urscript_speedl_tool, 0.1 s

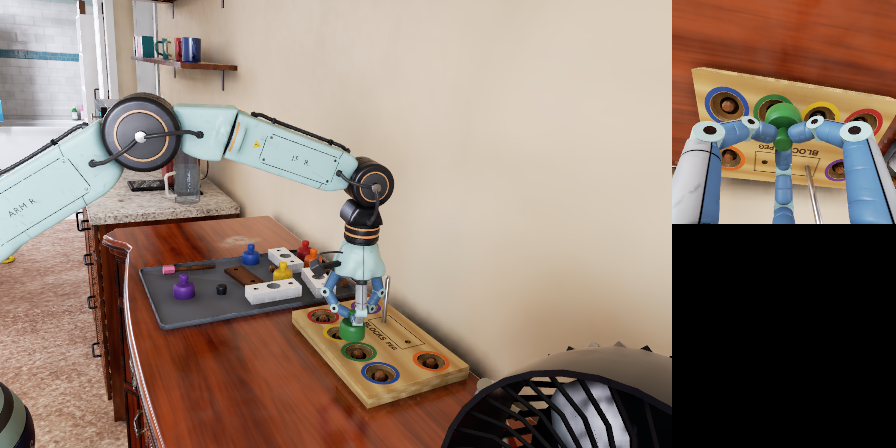R 58 432 817, -1 100 0, -12 0 99, 13, tips 0 -16 131, 13 6 132, -12 7 132. Base. Camera 1480, 2 30 95, 100 -6 0

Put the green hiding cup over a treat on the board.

speedl(in_tool([-0.030, -0.023, 0.031, 0.00, 0.00, 0.00]), a=5)
rq_move(255)
set_thumb([0.000, 0.000, 0.000])
set_index([0.000, 0.000, 0.000])
set_middle([0.000, 0.000, 0.000])
set_base([0.000, 0.000, 0.00])
